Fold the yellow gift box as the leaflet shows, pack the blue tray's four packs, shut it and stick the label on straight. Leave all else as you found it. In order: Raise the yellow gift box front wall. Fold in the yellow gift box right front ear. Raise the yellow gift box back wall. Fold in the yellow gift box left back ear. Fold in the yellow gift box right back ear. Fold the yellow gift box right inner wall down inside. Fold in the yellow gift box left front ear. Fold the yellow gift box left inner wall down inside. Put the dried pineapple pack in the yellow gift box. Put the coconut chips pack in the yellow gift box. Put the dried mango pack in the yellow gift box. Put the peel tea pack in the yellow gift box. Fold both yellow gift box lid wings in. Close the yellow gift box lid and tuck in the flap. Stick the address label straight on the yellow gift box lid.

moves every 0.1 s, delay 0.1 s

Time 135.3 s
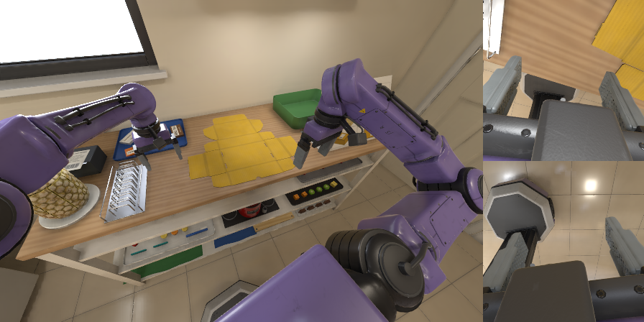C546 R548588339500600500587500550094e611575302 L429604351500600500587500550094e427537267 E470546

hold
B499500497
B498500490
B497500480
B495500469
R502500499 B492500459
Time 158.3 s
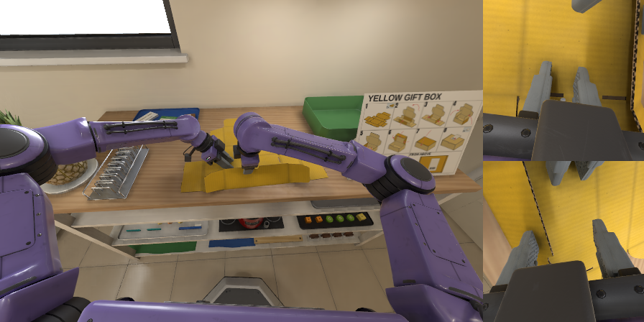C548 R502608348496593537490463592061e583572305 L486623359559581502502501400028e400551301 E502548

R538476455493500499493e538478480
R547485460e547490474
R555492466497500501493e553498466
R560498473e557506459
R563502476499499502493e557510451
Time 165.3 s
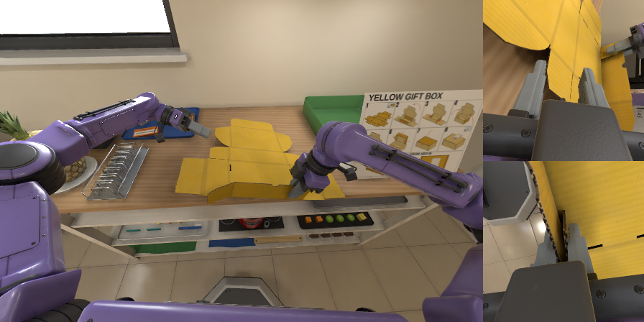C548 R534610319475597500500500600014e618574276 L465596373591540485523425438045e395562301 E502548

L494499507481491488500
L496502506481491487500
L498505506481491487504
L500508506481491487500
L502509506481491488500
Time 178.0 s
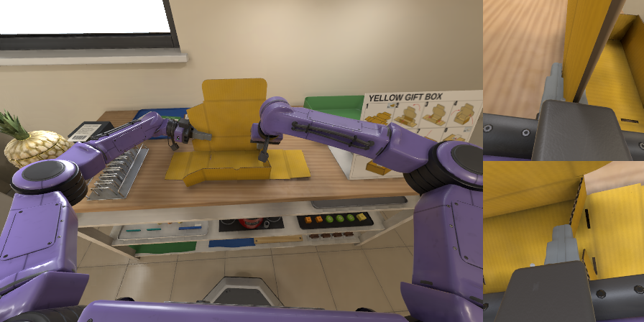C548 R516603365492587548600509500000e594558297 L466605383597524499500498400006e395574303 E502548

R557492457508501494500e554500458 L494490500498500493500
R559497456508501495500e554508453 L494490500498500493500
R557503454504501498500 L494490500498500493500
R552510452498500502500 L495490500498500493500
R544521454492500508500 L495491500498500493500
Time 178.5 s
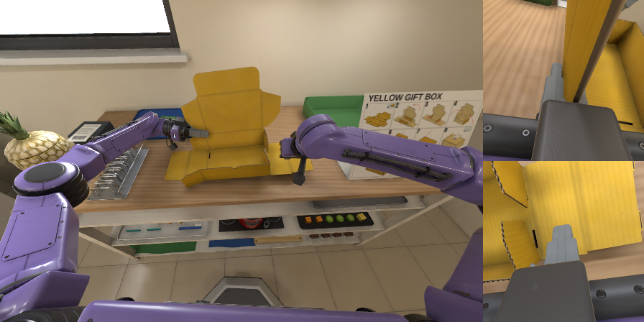C548 R539602347496583556600505500000e616561278 L463601383599516499499495400006e395576303 E502548

R535531459488499512500 L496491500498500494500
R526543473493500513500 L497494500
R519549490501501512500 L498496500500500497500
R514541511507502509500
R511527527509502506500
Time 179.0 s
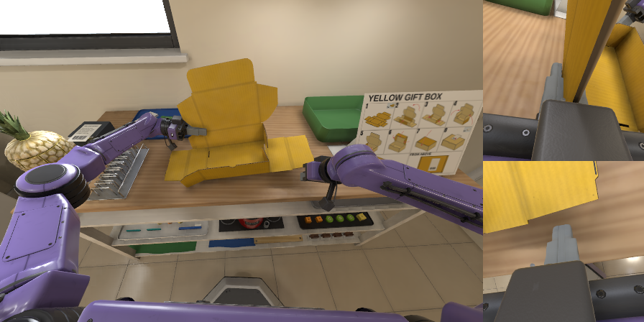C548 R550617338482584552598521500000e626571259 L462599383599511498499493400006e394577303 E502548

R509513538509502503500
R508502540508502503500 L500501501500500500500
R508486531505501508500 L504505501499500504500
R508471519503501513500 L508510500498500508500
R501459510501500517500 L511513499497501511500
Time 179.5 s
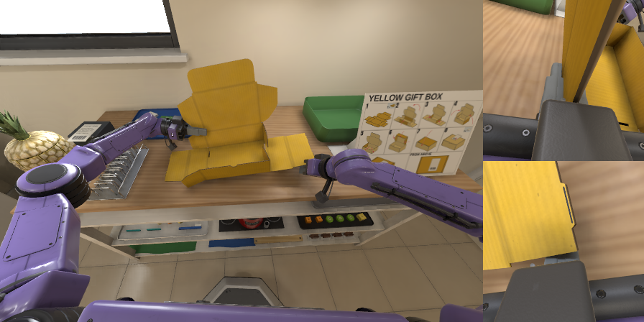C548 R553617351476577559596529500000e627572259 L463601383599514498499492400006e395576302 E502548

R491455506500500518514 L511515499496501513500
R479458506499499517506e499498504 L510516499496501513500
R471462507499500514522e495496514 L508514500497501512500
R465468506499500511500 L505510500498500509500
R464473506500500507500 L504506499
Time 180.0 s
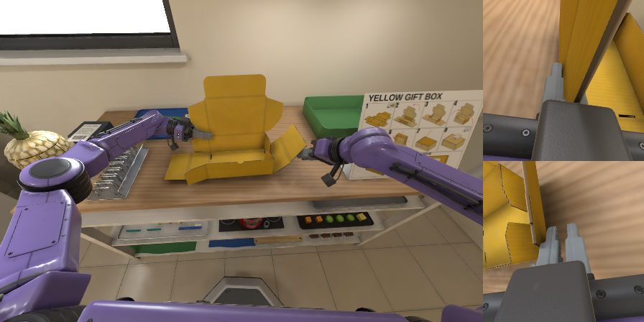C548 R545601353460570559587550499034e626570261 L466606383596529496500486401006e398573304 E502548

R473482504 L502502499500500503500
R484491502500499502500
hold
R499499500500500501500
hold
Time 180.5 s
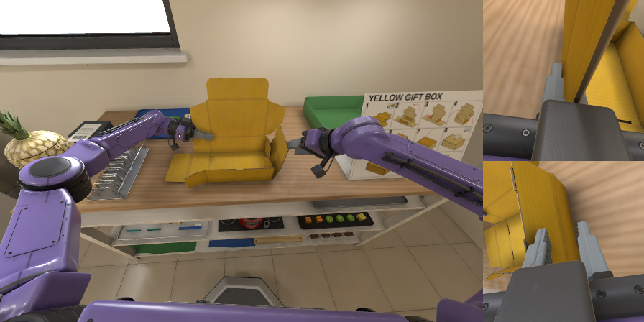C548 R539596355457569558585553500034e624568266 L467606383596529497501486401006e398573304 E502548

R500500500
hold
hold
R490503500500498500500 L500501500502501502500
R480506501499496500525 L500501500505501502500
R470511504499495500500 L500501500508501502500
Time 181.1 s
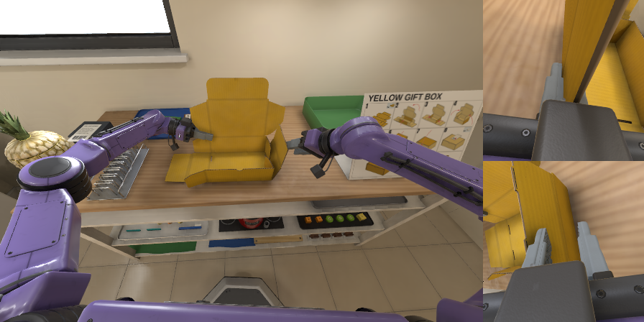C548 R536597355456569558585553501036e623568268 L467606383596529497501488401006e397573304 E502548

R465515508499496499535 L500501500510501503500
R464519511499498498500 L500501500511501503500
R466522513500499496500 L500501500512501503500
R470526515500500492500 L500502501511500502500
R474528515501500487491e470497536 L501502501510500502500
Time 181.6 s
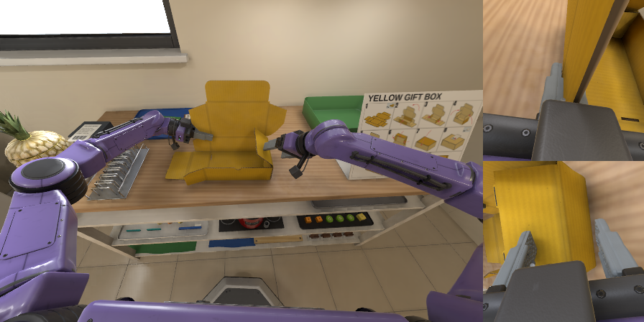C548 R523604359457571555587550504071e615566281 L467606383595530501500503400006e395573303 E502548

R481528513501500482500e470495533 L501502500507500502500
R489525511501500479484e471495529 L501501500
R497521509501500477500
R503519507501501477491
R505515506502500476500
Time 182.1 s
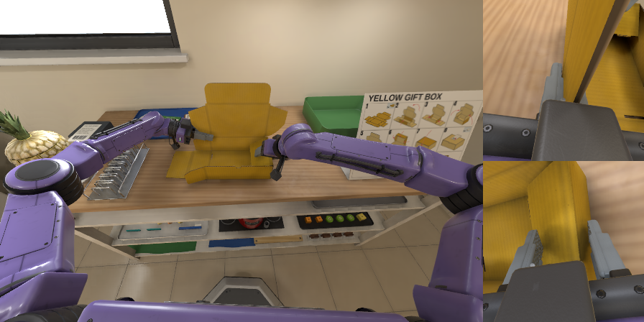C548 R518614363478580556597524504047e603563292 L467606383595530503500508400006e394573302 E502548

R505515505501500478490
R506515503501500482491
R507517502500500488491
R508512502
R507506501500500497484
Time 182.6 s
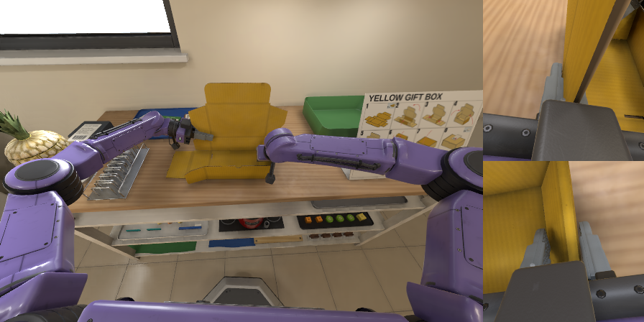C548 R520620364497582557600501504031e596560296 L467606383595530502500508400006e394573302 E502548

R506500501
R506500500
hold
hold
R503500500500501497495
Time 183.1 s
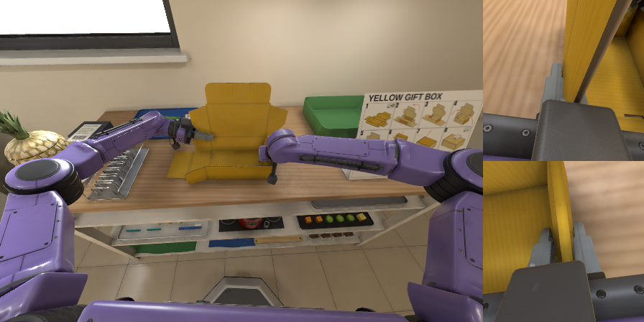C548 R521619364496582557600502505024e598560296 L468607383595530502500508400006e394572302 E502548

R503500500500501498490
hold
R501501500500500497492
hold
R501501500500500497491
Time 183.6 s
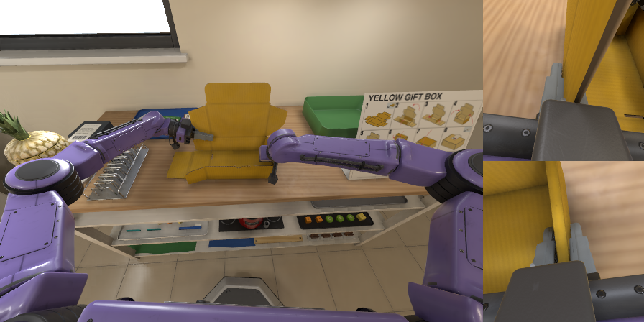C548 R522619364496582557600502504017e598560295 L467607383595530502500508400006e394572302 E502548

hold
R500501500
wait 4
L499501501
hold
hold
hold
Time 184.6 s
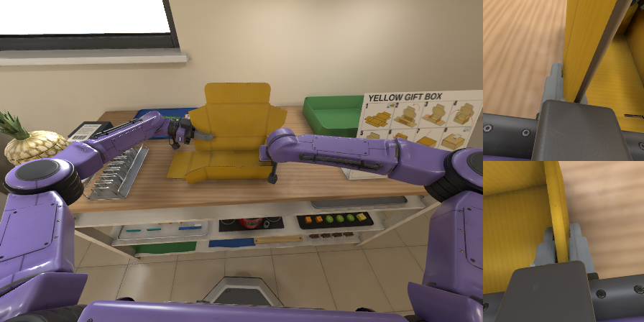C548 R522619364497582556600501503016e597560296 L467607383595530502500508400006e394573302 E502548

hold
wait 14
R500505500e501506501
R500509500
R500513500
R500516500 L499501501
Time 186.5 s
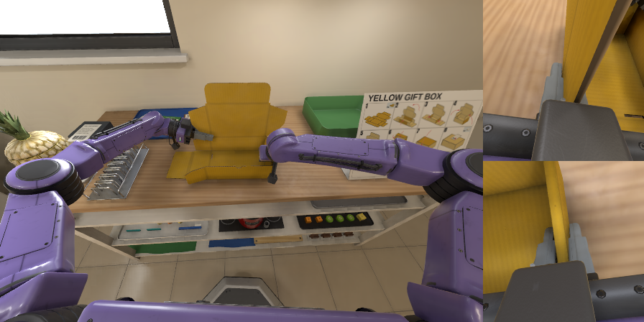C548 R522619365497582557600501503015e597561296 L467607383595530502500508400006e394573303 E502548

R500517500
hold
hold
R500517500499499499514
R500513500499499499506
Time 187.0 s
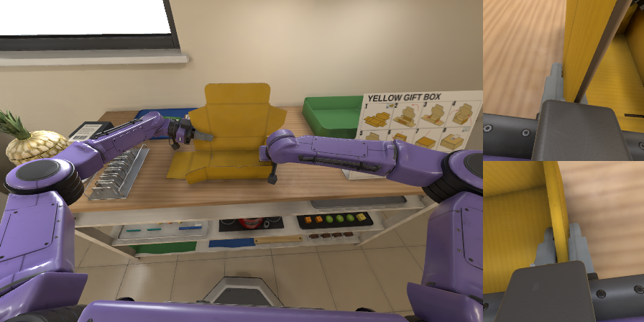C547 R522620365497582558600501503018e598561297 L467607383595530503500508400006e394573303 E502548

R500505502
R501503502
hold
hold
hold
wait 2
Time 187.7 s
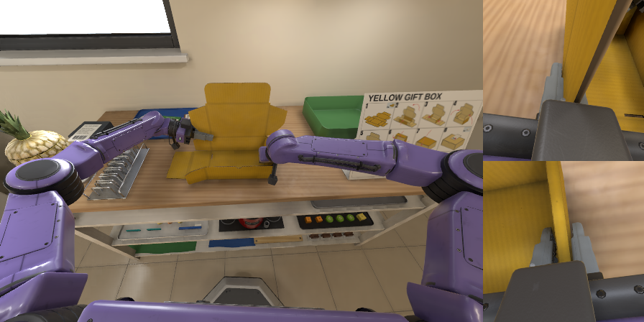C548 R522621364497583556600500505021e597561296 L467606383595530502500508400006e394573303 E502548

R500502504502502499500
R500500505502503499500
R500499506
R500498505501503500496
hold
R501498502501501500496
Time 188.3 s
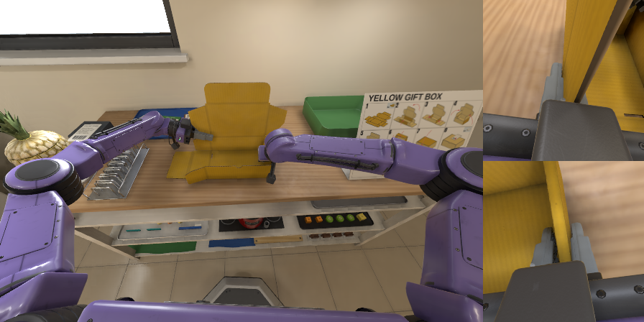C548 R522620365499583556600500502019e596560297 L467606383595530503500508400006e394572302 E502548

hold
hold
hold
R500499500501500499494
hold
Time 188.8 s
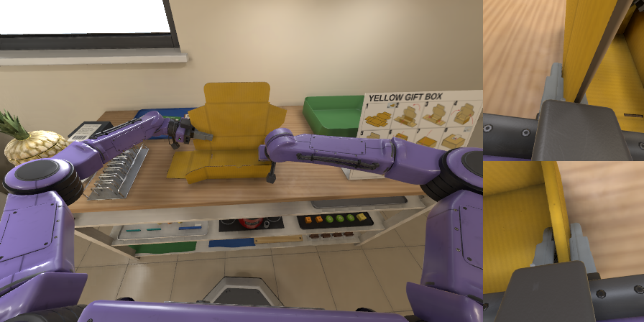C548 R522620365499583556600501502016e596560296 L467606383595530503500508400006e394573302 E502548

R499499500501500499492
hold
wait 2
R499503501
R499507501
R499511500
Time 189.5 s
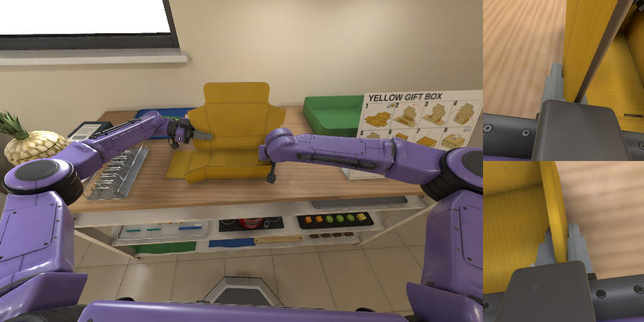C548 R522620365499583556600500502013e596560297 L466606383595530503500509400006e394572302 E502548

R499514500501501500492
hold
R499514500501501500500
hold
R499514500501501500515
R499510500501501500508
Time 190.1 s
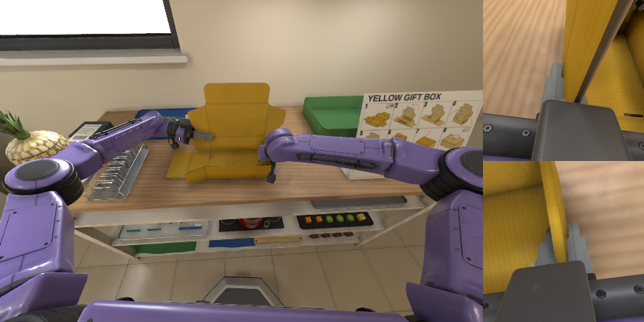C547 R522620366499583556600500502018e596560297 L467606383595530503500509400006e394573303 E502548

R499506501
R499503501
hold
hold
hold
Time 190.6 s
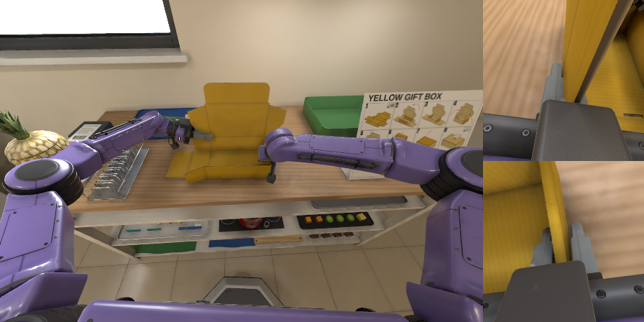C548 R522620365499583556600500502021e596560297 L466606383595530503500509400006e394573302 E502548

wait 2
R499503502e499505502
R498501504
R498500505
R498499504501500499497
hold
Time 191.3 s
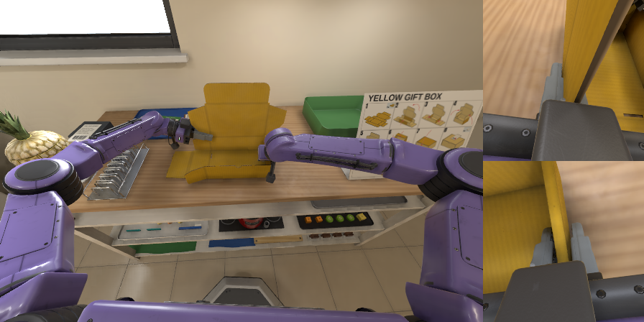C548 R522620366499582557600500502021e596561297 L467607383595530503500509400006e394572302 E502548

R500499501
R500499501501500500496
hold
hold
hold
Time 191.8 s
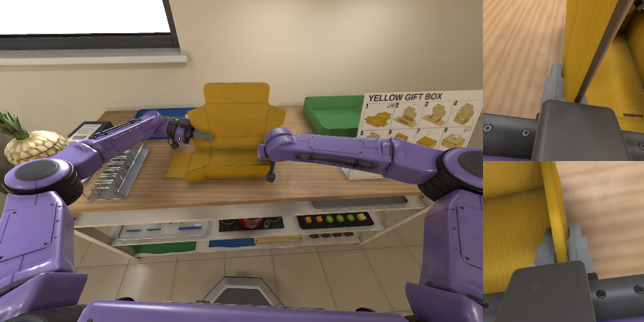C548 R522620366499582557600500502015e596561297 L466607383595530503500509400006e394572302 E502548

hold
R499499500500500500494
hold
hold
hold
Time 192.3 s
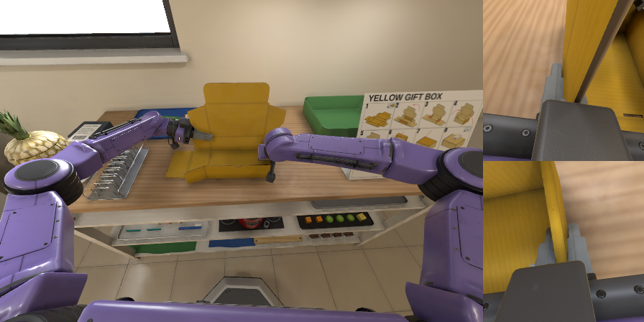C548 R522620366499582557600500502013e596561297 L466607383595530503500509400006e394572302 E502548

R498503500500500500495
R498507500
R498511499
R498515499
hold
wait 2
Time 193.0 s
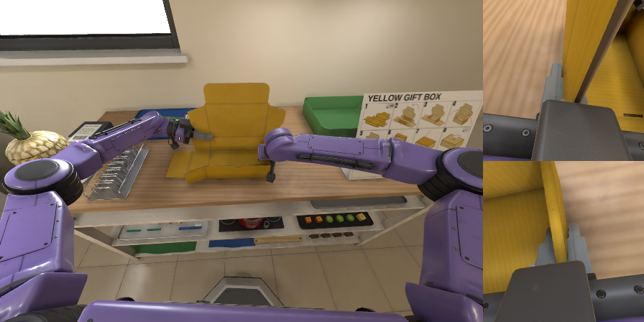C547 R522620367499582557600500502013e596561298 L466607384595531503500509400006e394573303 E502548

R498514499500501500515
R498511500500500500508
R499505501
R499503501501501500500
hold
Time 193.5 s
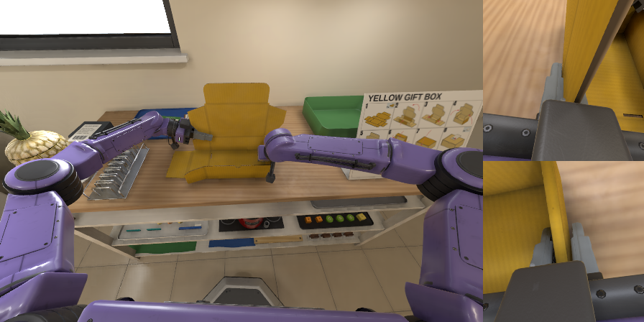C548 R521621366498583556600500503021e596561297 L466606383595530503500509400006e394573302 E502548

hold
hold
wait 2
R499505501 L502501500500501501519
R499506501501501499497
hold
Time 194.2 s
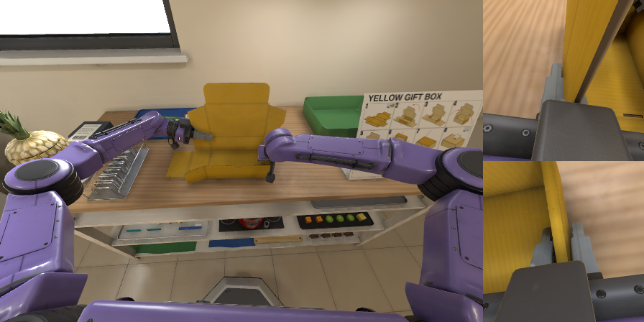C548 R521621366499583556600500502021e595561297 L466607383595530502500509400021e394573302 E502548

hold
hold
R499505501501500500492
hold
hold
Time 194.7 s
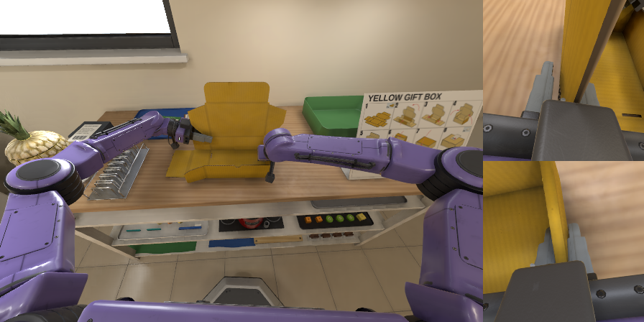C548 R522621366499583556600500501013e595561298 L466607383595531502499509400025e394573303 E502548

hold
R498505501501500500496 L492498500
L475493500
L457486500500499501500
L442482500
L442482500497496500500
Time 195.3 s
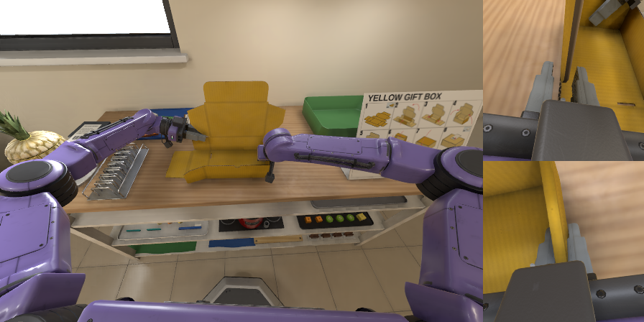C548 R521621366499583556600500502013e595560298 L455603383595531503500509400025e391571300 E502548

L451488500491491500500
L465494501486487499495
L476499501483484499500
L482502502482483499496
L485502502482482500500e482496481
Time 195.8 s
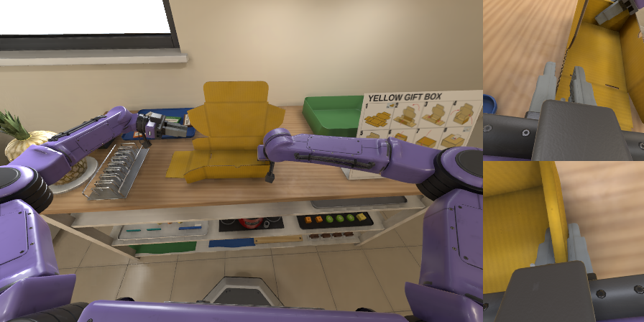C548 R521621366499583556600500502013e595561298 L440600383594532514517491402016e383569293 E502548

L486503502482482500495
L487503503482482500500
L488504503482482499500
L490505504482482499500
L492506505482482500496
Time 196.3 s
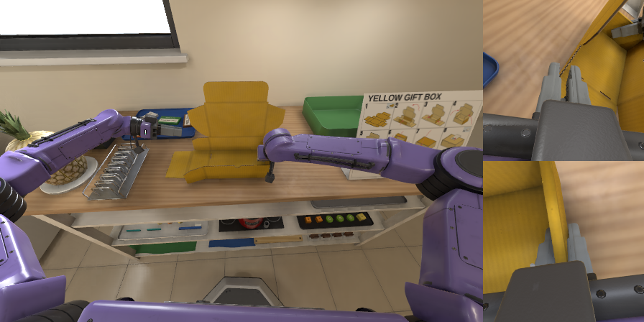C548 R521621367499583556600500502013e595561298 L435601384588537528541467415011e377567286 E502548

L493507506481482500500
L495508507482482500500
L497509507482481500500
L499510508482481500495
L501510509482481499500
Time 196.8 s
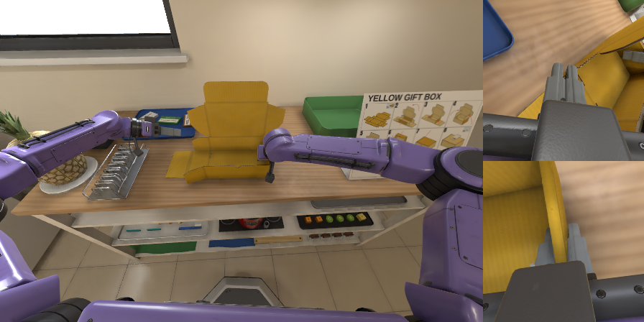C548 R521621367499583556600500502013e595561298 L433604386579546540560448440000e376562283 E502548

L503511510482482499500
L504512511482482500500
L505513511482482500500
L506513511482482500500
L507513511482482500500
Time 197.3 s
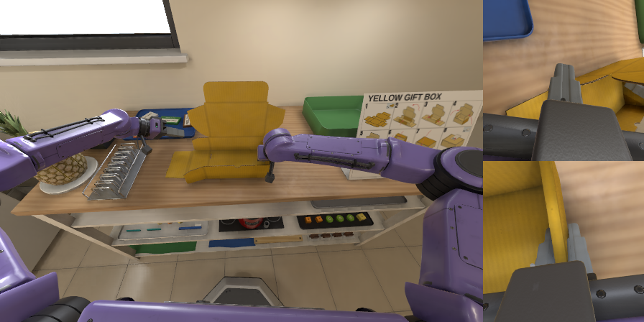C548 R521621366499583556600500502013e595561298 L435609390569557546571436472000e380556286 E502548

L509514511482482500500
L517514509484484500500
L529514505489489500500
L534513494494494501500
L529510480498497503500
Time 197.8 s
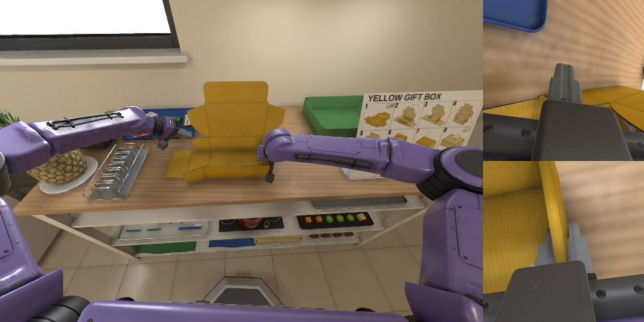C548 R521621366499583556600500502013e595561298 L444614392560566546574433500000e389549292 E502548

L520507466499499505500
L513505457500500508500
L517505455499501512500
L525505460499501517500
L532505468499500522500
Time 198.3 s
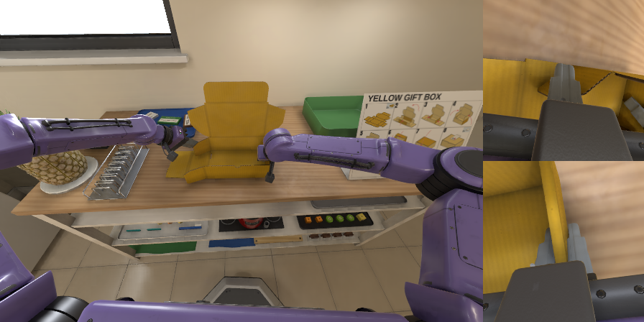C548 R521621367499583556600500502013e595561298 L452616377551573546582443501000e393535286 E502548

L535503478499500525500
L536502487499500526500
L537501496499500526500
L536500505499500524500
L535500514500500522500
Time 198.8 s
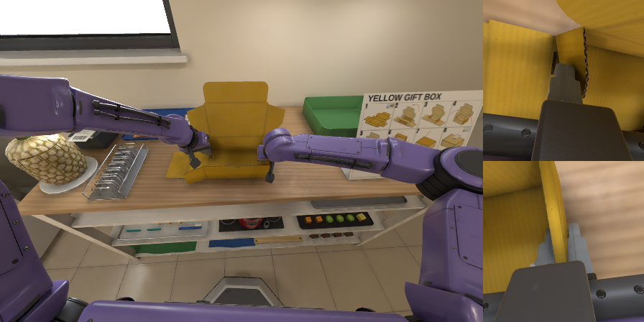C548 R521621367499583556600500502013e595561298 L466616372522586546597475501000e430517285 E502548

L529500516500500516500
L520501512500500510500
L509490504
L501471497
L498455500
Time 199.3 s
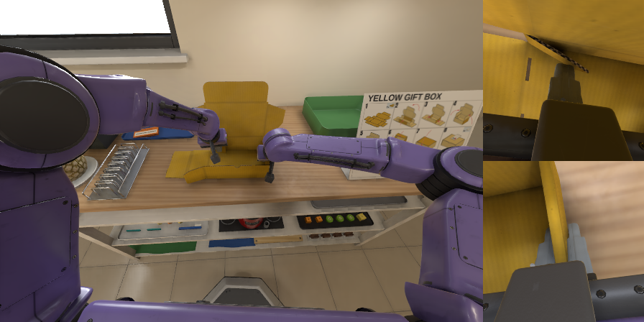C548 R521621366499583556600500501013e595560298 L473613375509589546599490502000e447518284 E502548

L498450511500501501500
L500457525500501502500
L502469536499500503500
L503481534
L502491523
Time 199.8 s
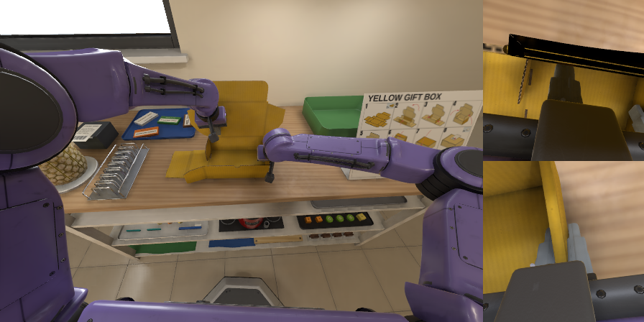C548 R521621366499583556600500501013e595560298 L474597383507589545600492501000e445518285 E502548

hold
L499499504501500500500
hold
hold
L493501486499500500500
L486500469498500500500
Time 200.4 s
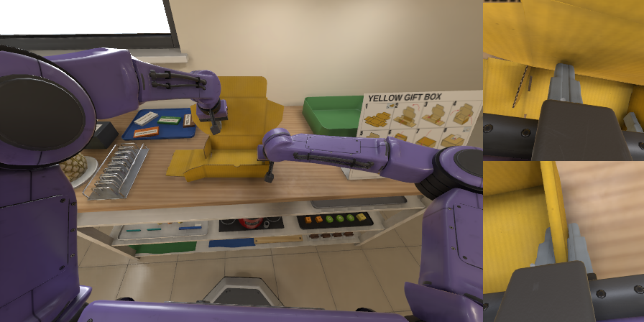C548 R521621367500583556600500500013e595560298 L474596386506589545600492501000e445519285 E502548

L478499451496500499500
L474499440495501499500e473473458
R500505500 L473500435494501499500e470475454
L474503433494501499500
L477508433493500500500e458486460
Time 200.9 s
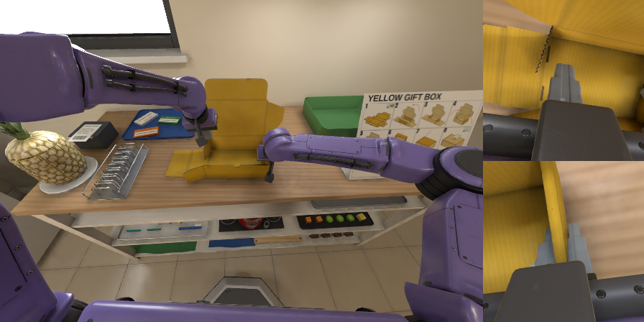C548 R521621367499583556600500501013e595561298 L465595365508591541600491501000e436508269 E502548

L479513433492500501500e427499474
L481518435492501501500e405515486
L481522437494501501500e399529493
L484533447e417535501
L488545459498500501500e441534511
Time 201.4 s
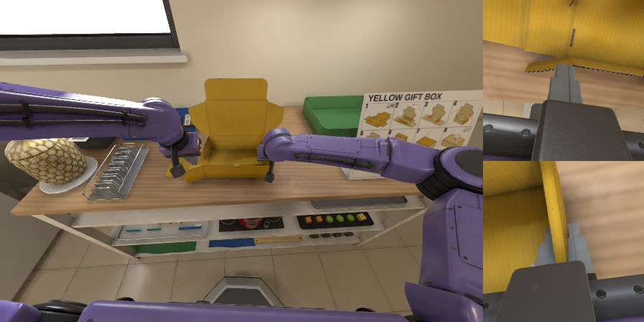C548 R521621366499583556600500501013e595560298 L456601338507594532600492501000e403513261 E502548

L492550483498500500500e468528525
L494544508496500500500e488523534
L494529529494501500500e499520538
L493515541493501500500e502519536
L497504546492501500500e507518536
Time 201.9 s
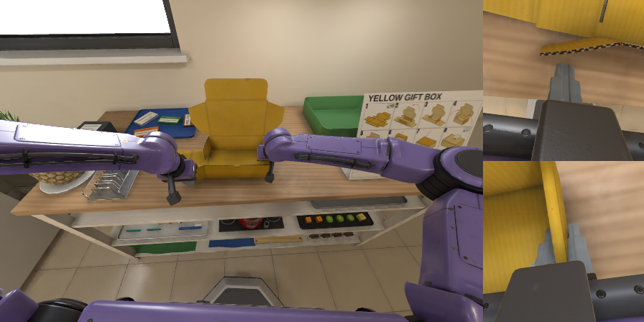C548 R521621366499583556600500501013e595560298 L452618336507596527600492501000e396523274 E502548

L504498546490500500500e517514537
L518495540488501500500e528511538
L532493532487501500500e536509538
L542494520489501499500e538508533
L546496510491501499500e536506526
